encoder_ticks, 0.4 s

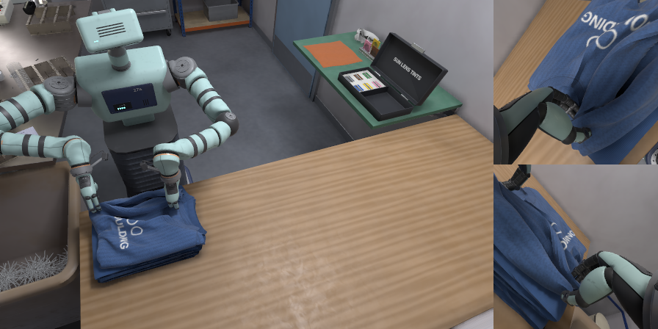R joints 93 76 -87 136 62 -85 120, 496 -185 100, 18 0 -98, 98 1 18, 23, tips 13 20 105, 18 56 105, 4 56 105. L joints 83 36 -53 88 108 -120 99, 543 61 93, -43 4 -90, -90 8 43, 28, tips 13 -18 105, 18 -58 105, 4 -58 105. Torso joints 175. Base. Camera 1201 66 985, -61 25 -75, 35 94 3
3108,2913,1062,3595,2754,1076,3416,23,13,20,105,18,56,105,4,56,105,2995,2462,1442,3052,3280,678,3172,28,13,-18,105,18,-58,105,4,-58,105,175,0,0,2048

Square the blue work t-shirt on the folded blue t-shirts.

3108,2913,1062,3596,2753,1076,3416,8,13,28,105,18,47,106,4,48,106,2988,2472,1442,3083,3265,685,3186,15,13,-24,105,18,-51,105,4,-50,105,175,0,0,2048
